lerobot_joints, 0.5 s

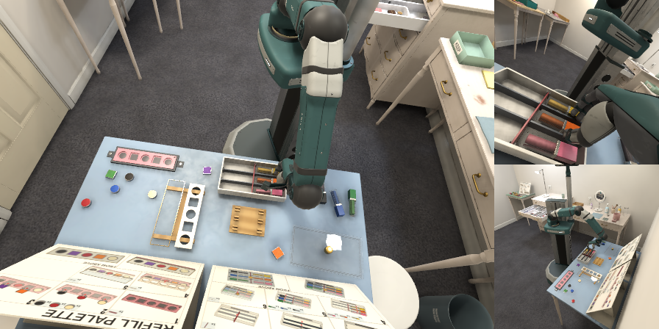R joints -76 65 70 84 -160, 197 451 846, 19 -13 -97, -50 -87 2, 28, tips 15 25 125, 21 68 126, 4 68 125. Torso joints 678. Base. Camera 440 758 1599, -19 -44 -88, -97 24 9
{"j1.pos": -76.2, "j2.pos": 65.3, "j3.pos": 70.1, "j4.pos": 84.5, "j5.pos": -159.6, "grip.pos": 29, "thumb_x.pos": 14.6, "thumb_y.pos": 25.3, "thumb_z.pos": 124.6, "index_x.pos": 21.0, "index_y.pos": 68.5, "index_z.pos": 125.5, "middle_x.pos": 4.4, "middle_y.pos": 68.1, "middle_z.pos": 125.2, "t1.pos": 678.5, "forward.pos": 0.0, "left.pos": 0.0, "turn_left.pos": 0.0}

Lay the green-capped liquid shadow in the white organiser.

{"j1.pos": -81.6, "j2.pos": 54.2, "j3.pos": 85.0, "j4.pos": 71.2, "j5.pos": -144.7, "grip.pos": 34, "thumb_x.pos": 14.6, "thumb_y.pos": 22.4, "thumb_z.pos": 124.6, "index_x.pos": 21.0, "index_y.pos": 70.5, "index_z.pos": 125.5, "middle_x.pos": 4.4, "middle_y.pos": 71.1, "middle_z.pos": 125.2, "t1.pos": 678.5, "forward.pos": 0.0, "left.pos": 0.0, "turn_left.pos": 0.0}
